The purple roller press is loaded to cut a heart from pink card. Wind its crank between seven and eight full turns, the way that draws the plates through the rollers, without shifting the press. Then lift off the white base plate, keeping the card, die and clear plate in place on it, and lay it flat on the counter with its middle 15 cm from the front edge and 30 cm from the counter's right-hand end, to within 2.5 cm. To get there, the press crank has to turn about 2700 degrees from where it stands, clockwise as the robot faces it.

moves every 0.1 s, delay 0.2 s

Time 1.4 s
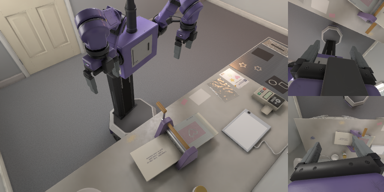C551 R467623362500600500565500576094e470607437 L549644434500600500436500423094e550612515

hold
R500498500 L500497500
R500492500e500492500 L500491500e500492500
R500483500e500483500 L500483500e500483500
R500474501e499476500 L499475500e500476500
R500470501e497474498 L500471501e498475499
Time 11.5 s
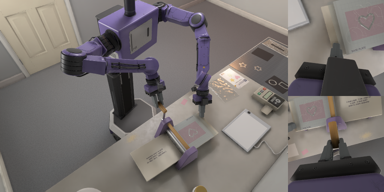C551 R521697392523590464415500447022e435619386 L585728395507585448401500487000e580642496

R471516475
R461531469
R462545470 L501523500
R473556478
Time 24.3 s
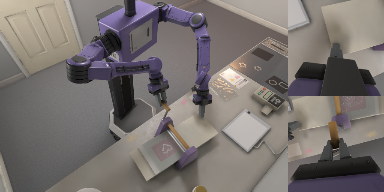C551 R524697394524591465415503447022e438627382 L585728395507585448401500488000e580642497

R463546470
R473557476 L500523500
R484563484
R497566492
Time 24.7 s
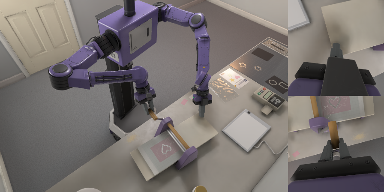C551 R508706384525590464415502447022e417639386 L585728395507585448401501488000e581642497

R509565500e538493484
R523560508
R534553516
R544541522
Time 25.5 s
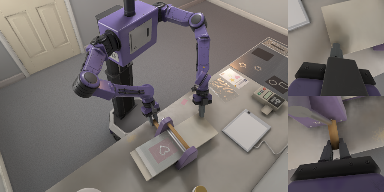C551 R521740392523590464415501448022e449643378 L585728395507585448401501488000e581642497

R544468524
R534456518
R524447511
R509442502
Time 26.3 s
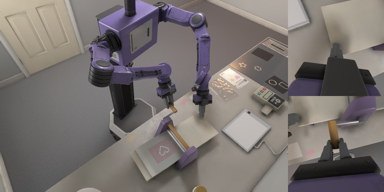C551 R537711402523591465415502447022e459631381 L585728395506585448401500488000e581642497

R458479468
R469494475
R484504484 L501523500
hold
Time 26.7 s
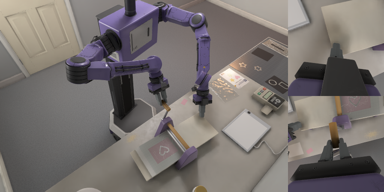C551 R523696394526590465415504447022e433628382 L585728395507585448401500488000e580642496

hold
hold
R483516483 L500523500
R467523473
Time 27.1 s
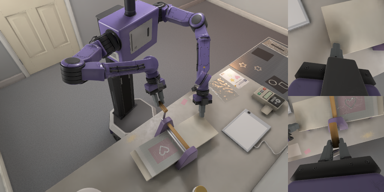C551 R522696393525590464415503447022e432629383 L585728395507585448401500488000e580642496

R458537467
R462548470
R473558477
R485563484
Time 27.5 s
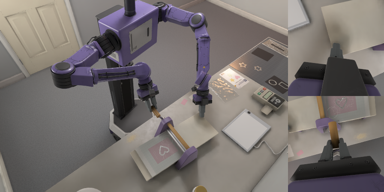C551 R509704385525590464415502447022e416640386 L585728395507585448401501488000e581642497

R498566493
R510565500
R523560508
R534553515e575494480
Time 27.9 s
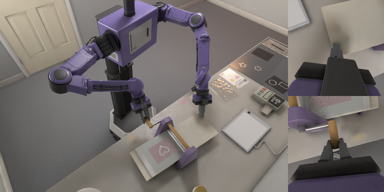C551 R504722382524590463415502448022e413646387 L585728395507585448401501488000e581642496

R544541522e581500484
R550529526
R553513529
R553498529
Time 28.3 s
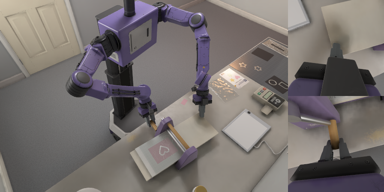C551 R517740389523590464415501448022e442643378 L585728395507585448401501488000e581642497

R549482527
R544468524
R534455518
R523446511
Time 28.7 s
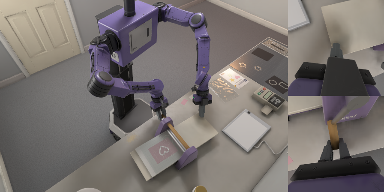C551 R533735400523591465415501447022e461641380 L585728395507585448401501488000e581642497

R509441501
R497440493499499501500
R483444484
R472452477
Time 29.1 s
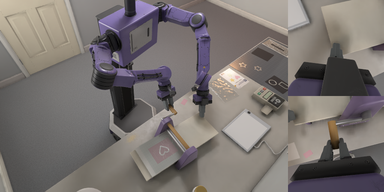C551 R538714403523591466415502447022e459631381 L585728395506585448401500488000e580642497

R462466470
R455481465
R451500463
R450519462
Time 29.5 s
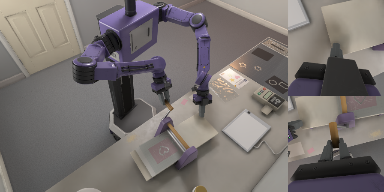C551 R526697396525590466415504447022e437628382 L585728395506585447401500488000e580642496

R456537465 L500523500
R464548470
R474557477
R485563484
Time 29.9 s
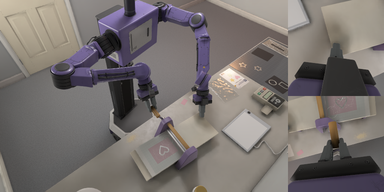C551 R509704385525590465415503447022e416641386 L585728395507585448401501488000e581642496

R498566493
R510566500
R523561508
R534553515
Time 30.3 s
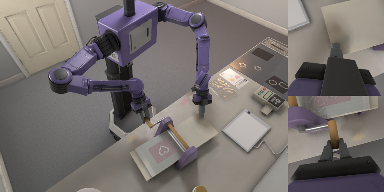C551 R505725382524590464415501448022e417645385 L585728395508585448401501488000e581642497

R544541522
R547530525
R536518518
R520510508
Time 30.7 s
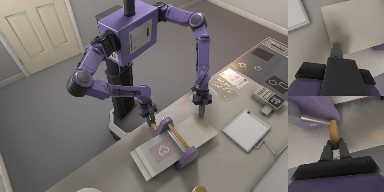C551 R517740390523590464415501447022e443643378 L585728395507585448401501488000e581642497

hold
hold
hold
R505507498500499502523
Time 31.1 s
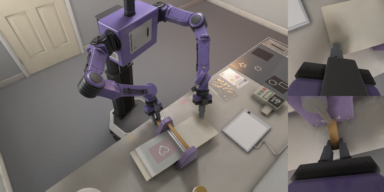C551 R521740392524590464415502447022e448643378 L585728395507585448401501488000e581642497

hold
hold
hold
R501501498
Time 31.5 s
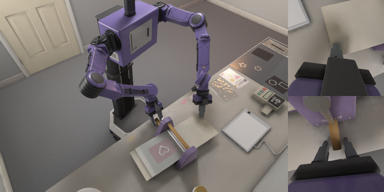C551 R522741392523591464415501447045e449644378 L585728395507585448401500488000e581642497

R500497499 L501523500503500501500
R499490502500500501500
R496482504
R492474502498498502500
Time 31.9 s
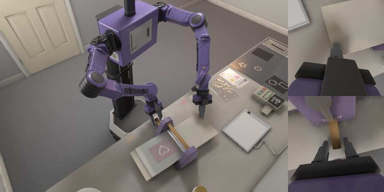C551 R521739393523590464415500447045e449642378 L585728395507585448401501488000e580642497

R486468496496496503500 L500523500
R480467486493492505485e462486504
R474471474490488508500
R471477465486484511500
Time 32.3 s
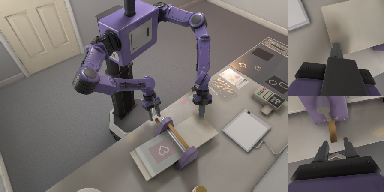C551 R516729394522590461417497444045e443638379 L585728395507585448401501488000e580642496

R470483459483481512500
R472488456481480513500
R473491454480479514500
R477494457482480514500e442552524
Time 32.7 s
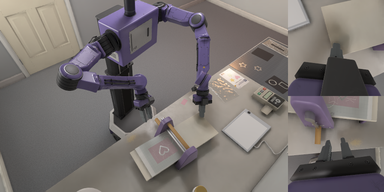C551 R503719381521583448435473429030e422637384 L585728395507585448401501488000e580642496

R485497466485483511500
R490500472487486509500
R491500472488487509500
R493501463485485511500
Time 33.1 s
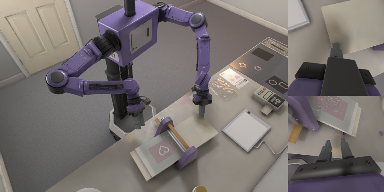C551 R496717369523575438457450425030e403659394 L585728395507585448401501488000e581642497

R499501454482482512500
R508503447480479513500
R515504443480478514500
R520504442480478514500
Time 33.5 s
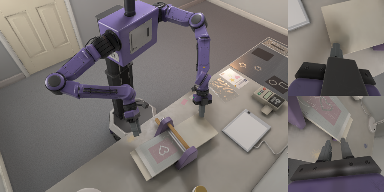C551 R494716355527564428481430431030e398665400 L585728395507585448401501488000e580642496

R522505444481478513500
R520506450483481512500
R517509457486484510500
R514511469490489507500
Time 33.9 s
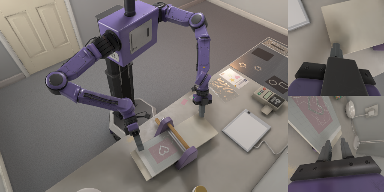C551 R500717336537552423511415449030e405654392 L585728395507585448401501488000e580642497

R511515479494493504500
R508515487
R506515491
R505512494
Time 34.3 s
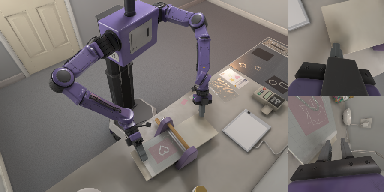C551 R503721328542546422522411459030e416644385 L585728395507585448401501488000e580642497

R504509496
hold
R503506497
hold
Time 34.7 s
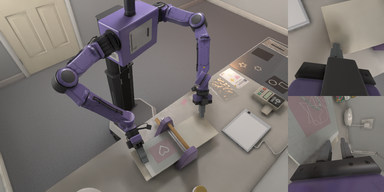C551 R503723327543546422522411460029e419644384 L585728395507585448401501488000e580642496

hold
R501506495
R499506494
R494506491
R489506487501500501500
R485506485
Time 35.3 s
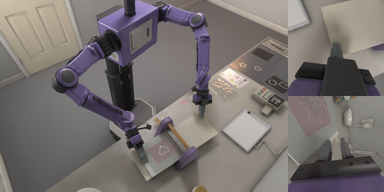C551 R503723327543546422522411460029e417644385 L585728395507585448401501488000e580642496

R483505484
R482505484
R482505484
R484505484
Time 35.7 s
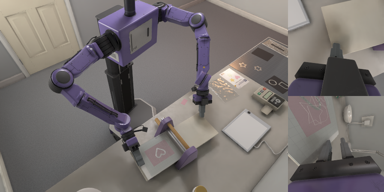C551 R497723323543546422522411460029e409650389 L585728395507585448401501488000e580642496

R486505486
R490505489
R493504491
R497502494
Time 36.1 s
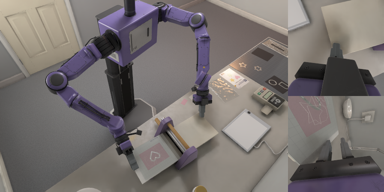C551 R490723319543546422522411459029e401660396 L585728395507585448401501488000e580642496

R499499497
R498495504499500500500
R494492512497500498500
R487492521494500497500
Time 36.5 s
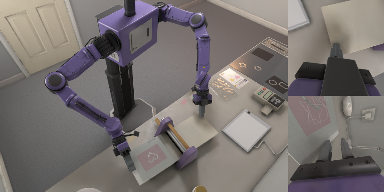C551 R488722318543546422522411459030e398662398 L585728395507585448401501488000e580642497

R481494529491500495500
R478499533489500494500
R479504534487500492500
R483512529485500492500e495556578
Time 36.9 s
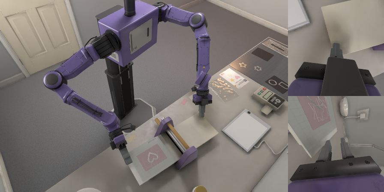C551 R482718328545538419518407467030e389674415 L585728395507585448401501488000e580642496

R489519524485500491500e509558576
R496525517486500492500e516545555
R501527512488500493500e514528529
R503523507491500495500e508512509
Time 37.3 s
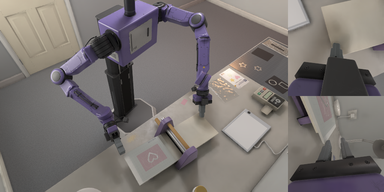C551 R475720338547520414510402483030e388688436 L585728395507585448401501488000e580642496

R504516503494499497500e504505500
R503509500497499498500
hold
hold
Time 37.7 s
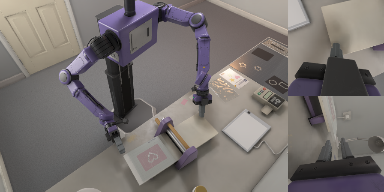C551 R474728342548505412502400495030e392695443 L585728395507585448401501488000e580642496

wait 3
R503503497
R502503498
hold
hold
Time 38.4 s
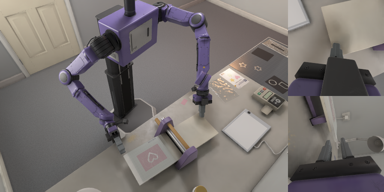C551 R474729343548504413501400496030e392695443 L585728395507585448401501488000e580642496

hold
R504503495e500499495
R506503493e500497490
R508503489e501497485
R510504486e502498482
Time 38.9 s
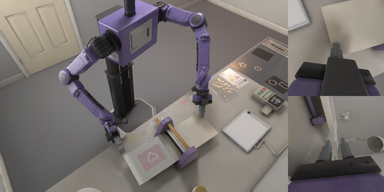C551 R474729343548504412501400496030e391695442 L585728395507585448401501488000e580642496

R511504483e503497477
R513504482e504495473
R512503482e504494474
R511503484e505495478
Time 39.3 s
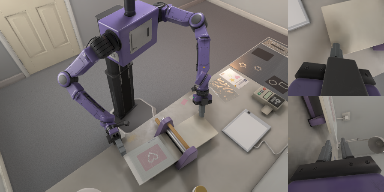C551 R477729338548504413501400496030e392694434 L585728395507585448401501488000e580642496

R509503487e503495482
R507503490e502495486
R505503493e501496491
hold
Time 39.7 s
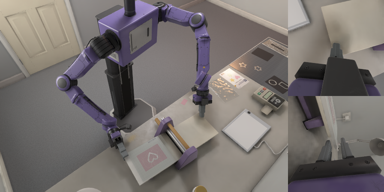C551 R480729334548504413501400496030e393692428 L585728395507585448401501488000e580642496

hold
R503503497500500501470
hold
hold
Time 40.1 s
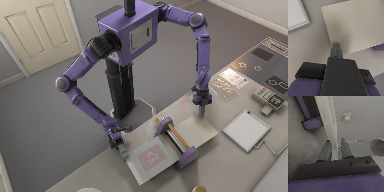C551 R480729333548504413501400496030e393691426 L585728395507585448401501488000e580642496

hold
hold
R503502497
R502501497
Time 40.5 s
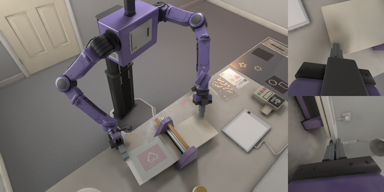C551 R480729333548503412502400498008e394691426 L585728395507585448401501488000e580642496

R502497496501500500500
R501494495500500499500
R500489495499500499500
R500486495498500497500
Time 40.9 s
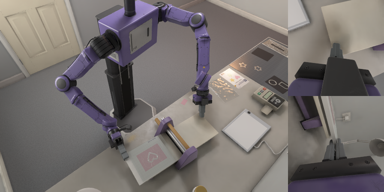C551 R480728333548504413502400497008e393690425 L585728395507585448401501488000e580642496

R500485495498500496500
R500488494498500496500
R501492495
R502495495
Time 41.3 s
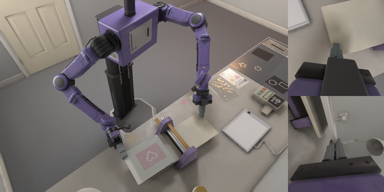C551 R478722332549501413500400499008e391688425 L585728395507585448401501488000e580642496

R503498496499501498500
hold
hold
hold
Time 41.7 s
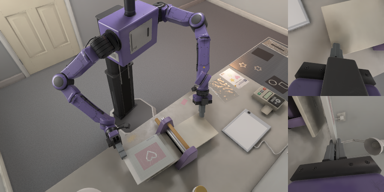C551 R478721332548499412499400501008e391688425 L585728395507585448401501488000e580642496

R501501497
R498501497500501498500
R492501496500503498500
R487502496500505498500e495497505
R480502496500507498500e493491503
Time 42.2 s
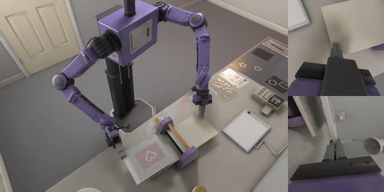C551 R477721332547499412499400501008e390687426 L585728395507585448401501488000e580642496

R475502496500509499500
R469502496501511499500
R464503496501512499500e490489508
R461502496500513498500e490488508
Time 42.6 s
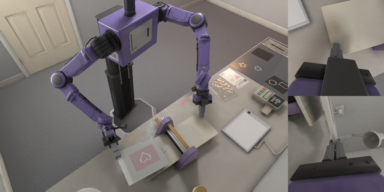C551 R468721332539499408499400501008e388684429 L585728395507585448401501488000e580642496

R459502496500513499500e491486505
R459502496500514499500e492487506
R459502496500514499500e492489507
R460503496499513499500e494489503
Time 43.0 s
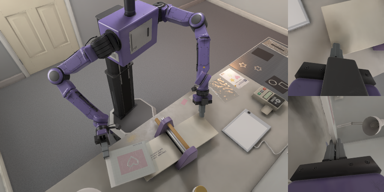C551 R452721332523500403499400500008e384679431 L585728395507585448401501488000e580642496

R461506497499513499500e495491503
R465510498499512499500e497496505
R468514499500511499500e499498502
R472518500500509499500e500498496
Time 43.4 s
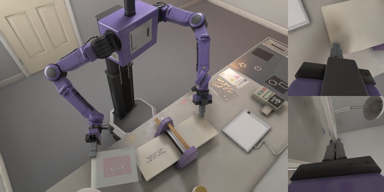C551 R437722332506499400499400501008e382676433 L585728395507585448401501488000e580642496

R476522501500508499500
R481525501499507499500
R486526501499505499500
R490525501500504499500
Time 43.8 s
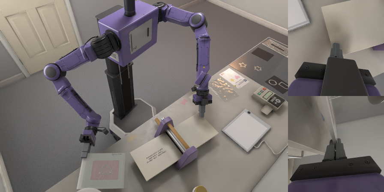C551 R425729333495500400499400500008e382676432 L585728395507585448401501488000e580642497

R493523501500503499500
R497520500
R499517499
R501514498500501500500
